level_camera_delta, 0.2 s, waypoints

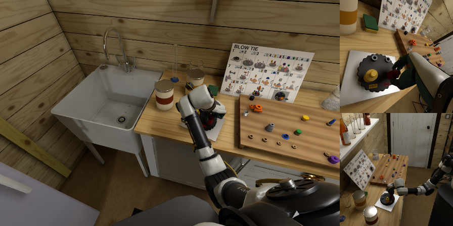R 197 560 468, 0 100 0, 87 0 49, 24, tips 15 26 124, 24 65 125, 6 65 126, -10 41 57, -22 41 52. Base. Head -21 48. Camera 1548, 0 75 67, 100 0 0

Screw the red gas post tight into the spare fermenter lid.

R499501499500471500506t500496500i500504500m500503500r501499501l501499500 B500500500
